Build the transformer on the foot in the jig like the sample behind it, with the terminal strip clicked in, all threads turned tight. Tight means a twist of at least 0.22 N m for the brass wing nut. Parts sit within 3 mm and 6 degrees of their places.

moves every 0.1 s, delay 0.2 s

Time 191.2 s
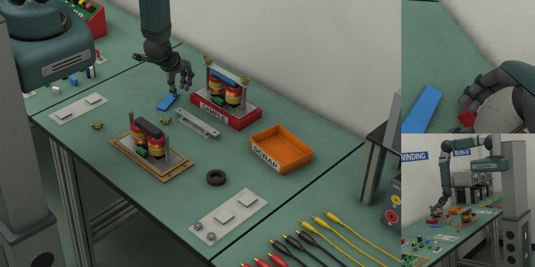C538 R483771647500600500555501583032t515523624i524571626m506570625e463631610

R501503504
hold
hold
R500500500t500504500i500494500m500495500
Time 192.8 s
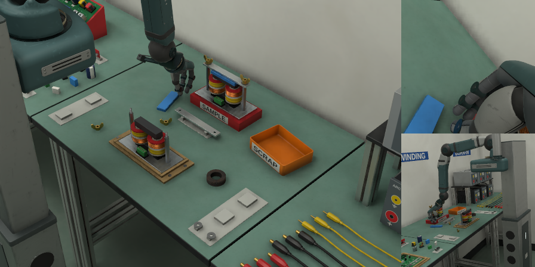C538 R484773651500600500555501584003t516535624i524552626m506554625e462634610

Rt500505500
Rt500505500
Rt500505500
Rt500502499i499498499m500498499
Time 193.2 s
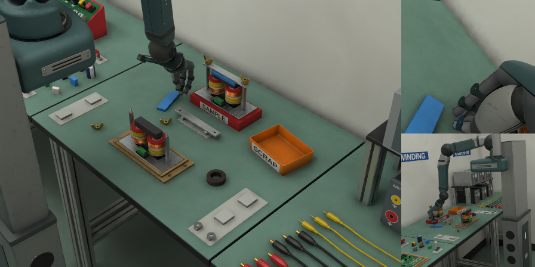C538 R484773651500600500555501584000t515539624i524551626m506551625e462634610

Rt501506498i499496499m500497499
Rt500504498i499497499
R500501500t500503499m500498499
R500509500
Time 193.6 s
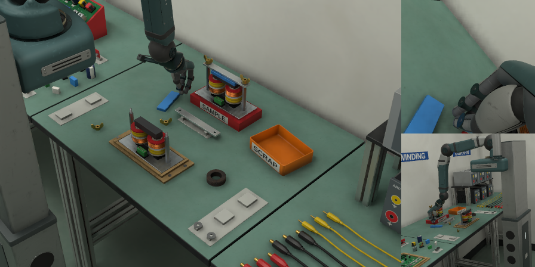C538 R484773651500600500555501584000t515541624i524550626m506550625e462634610

R499516501
R496515502500499500500
R492510504500498500500
R486504507501497500500
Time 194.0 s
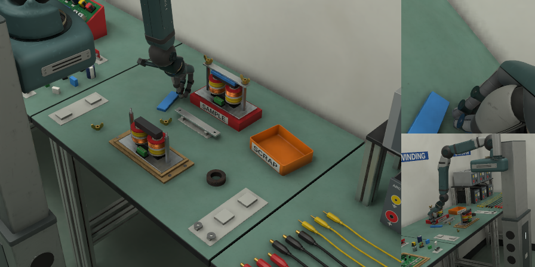C538 R483778652499600499554501584000t515540624i523548625m506549625e462639610

R482501508500496500500
R480499508500495500500t501504499
R479499508500495500500
R477500507500495500500
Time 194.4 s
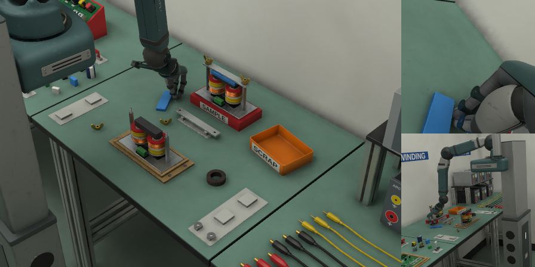C538 R477779655500600500549501587000t515540624i523548625m506549625e458640613

R477500505500495500500i500501500
R477500504500495500500
R479499503500496500500
R483496501500497500500i501501500
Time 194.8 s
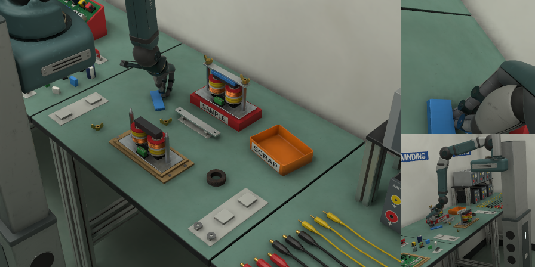C538 R467779657500600500543500590000t515540624i523548625m506549625e452640616

R489492500500498500500
R495489500501500500500t500504499
R499489500501502501500
R499492497502506503500t500503498i500502500
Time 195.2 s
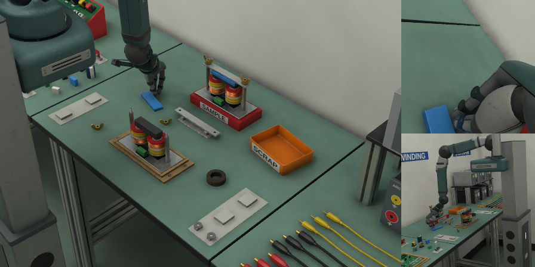C538 R462776657500600500540500592000t515540624i523548625m506549625e450636617

R500496495504510505500t500503499
R500498492505513507500
R500499491506514508500t501504499
R499499491507515509500
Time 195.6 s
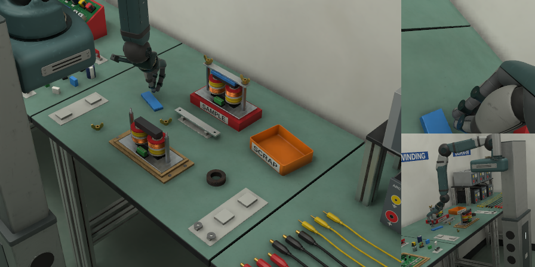C538 R462774655493600506551499586000t514539624i523548625m506549625e451634617

R499500491507515509500
R500500490507515509500
R500499491507514508500
R500499492506511506500
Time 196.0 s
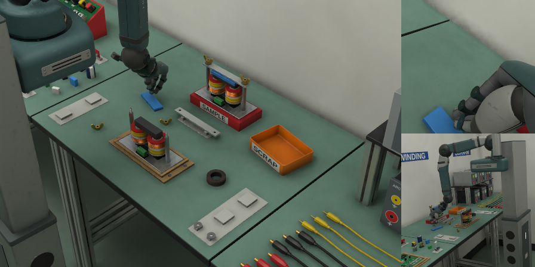C538 R461773652482597518569499572000t514540624i523548625m506549625e452636616

R500500494504508505500i501502500
hold
hold
R500500500500500500500
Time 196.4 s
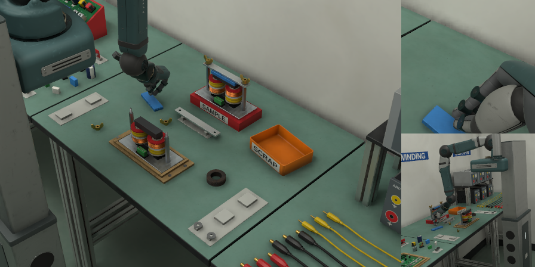C538 R461773650478594527578500563000t514540624i523548625m506549625e453637615

hold
Rt500503499i501505501
Rt500498501i502509503m500498499
Rt500483503i503527505m498490485
Rt498465502i499544502m499488466
Rt498460500i495545499m499494457
Rt501463497i493531496m501504465
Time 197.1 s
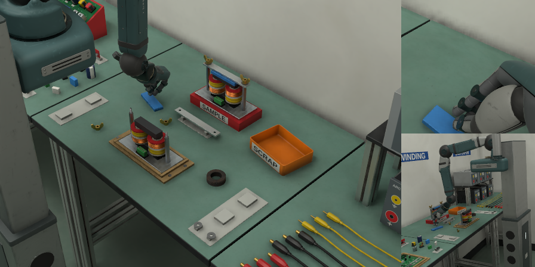C538 R461773650478594527578501563006t515532626i526563629m505543617e453637615

Rt502476496i495519495m501505484
Ri494509497m501502495
Rm501501498
hold
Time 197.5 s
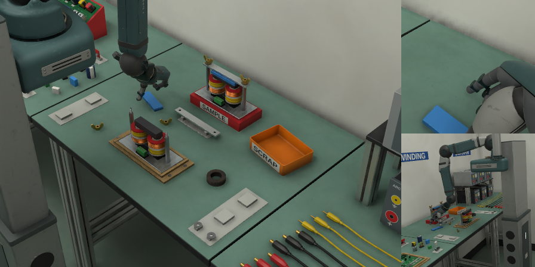C538 R461773650478594527578500563068t515489623i518603625m506542577e453637615

Rt500510501i499488501
Rt500516501i499488502
Rt500515499i500488501
Rt500512494i500489491
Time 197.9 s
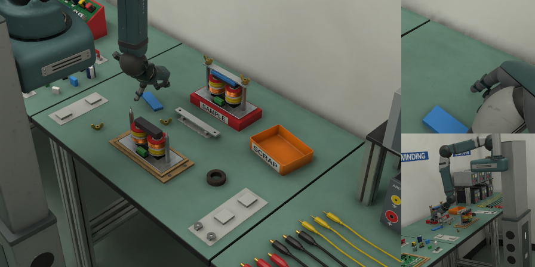C538 R461773650478594527578500563063t515493624i515598625m506543575e453637615

Rt500511487i500490489
Rt501511485i501489483
Rt501510487i501491488
Rt501506493i502490493
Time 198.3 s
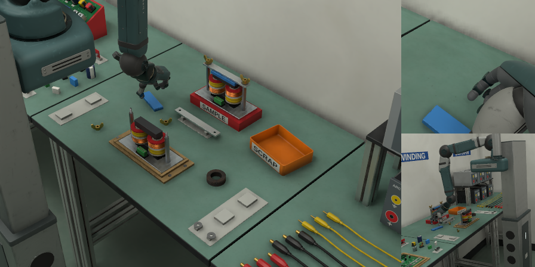C538 R461773650478594527578500563037t515511616i515583617m506543575e453637615

Ri500497498
Rt500502499
Rt500504499i500498499m500500499
Rt500503500i500497500
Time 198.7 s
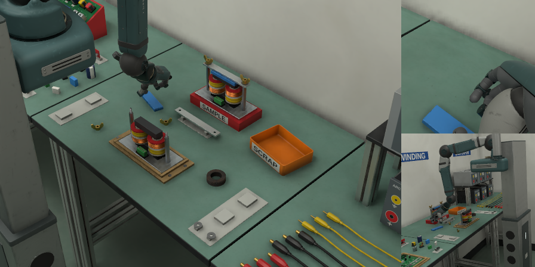C538 R461773650478594527578500563025t517518606i516574608m506543575e453637615

Rt500501500i500497499
Rt500501500i500499500
Ri500498500
Rt500501500i500500501m500500501
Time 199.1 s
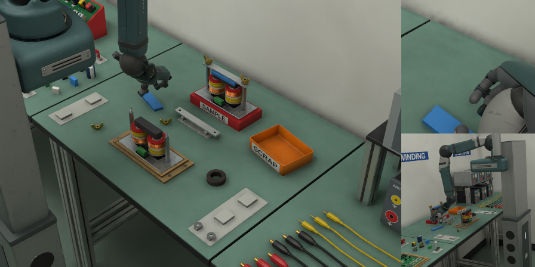C538 R461773650478594527578500563021t516522606i517571607m506543574e453637615

R499502498499498499500
R497507496497494497500i500501500
R496512495495493496500
R497515497496494497500
R499517499
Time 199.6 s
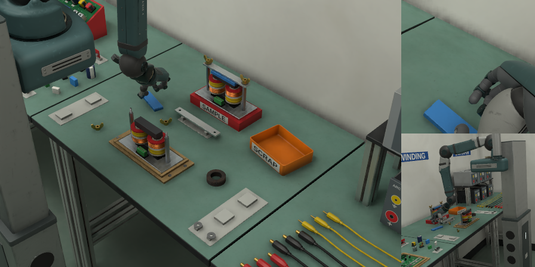C538 R460776648480595522573500568020t516522606i517571608m506543575e453639615

R500519499
R500515499498497498500
R500507500495491495500
R501501500493485491500
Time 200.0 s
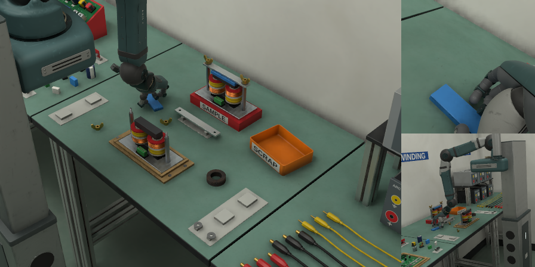C538 R460783647481596518570500571020t516522606i517571607m506543575e452645615

R501499501491480487500
R500499501490476485500
R500499501491474483500
R500499501492473482500
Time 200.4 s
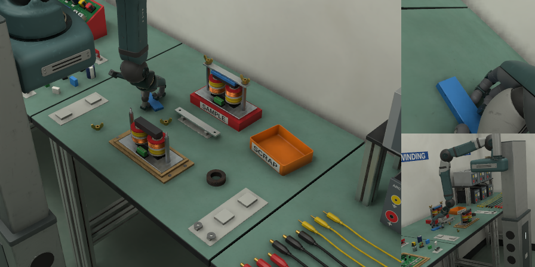C538 R461784647496600503547500588020t516522606i517572607m506543575e451643615

R499499501494473482500
R499499501496475481500
R499499500498477482500
R499499500499482485500
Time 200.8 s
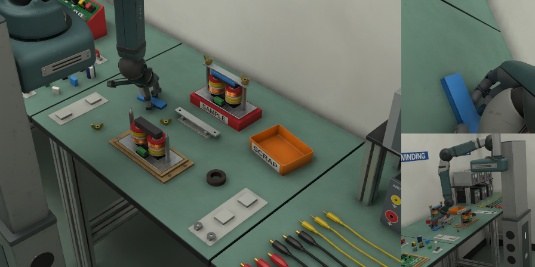C538 R462783647523597498510500600020t516522606i517572607m506543575e449643616

R499500500500490491500
R500500500500499499500
R500500499500507507500
R501501499501515513500
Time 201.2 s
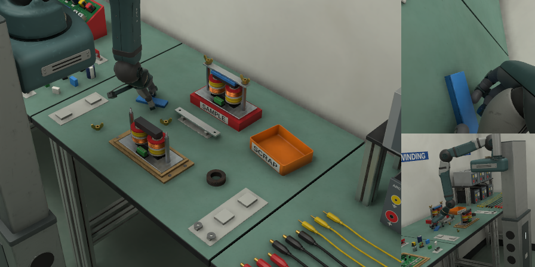C538 R462783648537593502494500600020t516522606i517572607m506543575e448644617

R501501500502522517500
R501500500503524518500
R501500499503521516500
R500501499502515511500
